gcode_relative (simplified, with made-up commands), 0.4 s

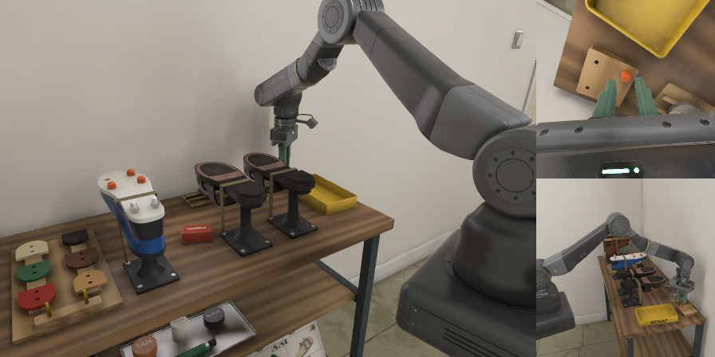R 718 -231 66, 0 0 -100, -36 93 0, 24. Base. Camera 7 589 452, 64 -67 -37, -72 -69 1

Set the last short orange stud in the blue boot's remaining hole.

G91 G1 X-0.5 Y-0.3 Z-23.0 A0.1 B0.2 C0.7 S24.1
